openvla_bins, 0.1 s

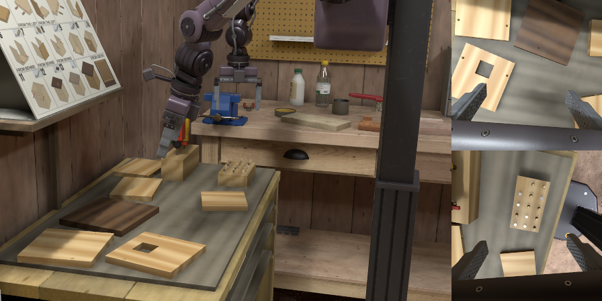R 34 -134 1844, -2 97 26, 100 0 6, 110. L -132 -17 1413, -30 88 36, 14 -33 93, 110. Base. Camera 595, 2 -97 -26

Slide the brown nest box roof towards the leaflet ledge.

128 128 128 128 128 128 255 119 140 136 137 124 129 255 128 128 128
